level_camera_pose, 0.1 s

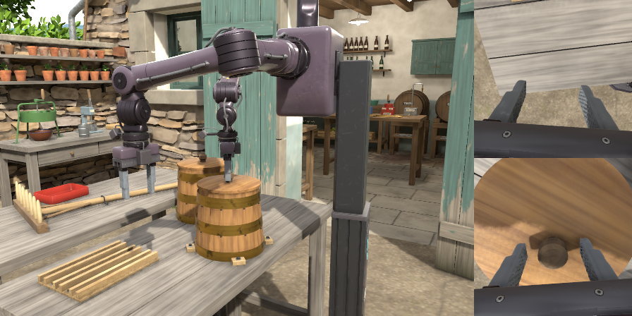R -34 328 1354, 0 100 0, 1 0 100, 64. L -259 283 1000, 0 100 0, 70 0 71, 64. Base. Camera 594, 0 19 98, 100 1 0
R491582589500600500501500600064 L435571500500600500570500571064 B500500500

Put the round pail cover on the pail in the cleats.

R491575589501600500501500600064
